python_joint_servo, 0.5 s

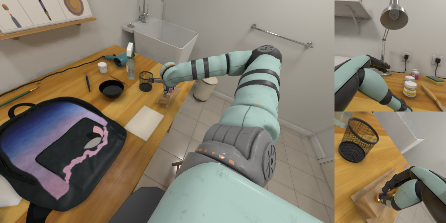R joints -35 104 24 120 77 -84 135, 388 -522 91, 0 0 -100, 40 -92 0, 6, tips 12 31 104, 21 49 105, 5 50 105. L joints -48 52 25 125 46 16 58, 341 450 119, 74 -52 -43, -67 -62 -41, 81, tips 13 10 103, 18 -89 104, 3 -89 105. Torso joints 170. Base. Head -55 43. Camera 150 -67 531, 26 -60 -76, -80 -57 18
right.servo_j([-0.607, 1.810, 0.424, 2.096, 1.336, -1.474, 2.351])
right.gripper.move(0.006)
right.move_thumb(0.012, 0.031, 0.104)
right.move_index(0.021, 0.049, 0.105)
right.move_middle(0.005, 0.050, 0.105)
left.servo_j([-0.834, 0.908, 0.433, 2.177, 0.810, 0.277, 1.008])
left.gripper.move(0.081)
left.move_thumb(0.013, 0.010, 0.103)
left.move_index(0.018, -0.089, 0.104)
left.move_middle(0.003, -0.089, 0.105)
torso.move(0.170)
base.move(0.000, 0.000, 0.000)
head.move(-0.961, 0.749)

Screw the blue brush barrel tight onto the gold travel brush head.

right.servo_j([-0.649, 1.551, 0.555, 2.106, 1.186, -1.215, 1.646])
right.gripper.move(0.014)
right.move_thumb(0.011, 0.026, 0.104)
right.move_index(0.021, 0.054, 0.105)
right.move_middle(0.006, 0.055, 0.105)
left.servo_j([-0.835, 0.908, 0.431, 2.175, 0.809, 0.280, 1.008])
head.move(-0.959, 0.748)
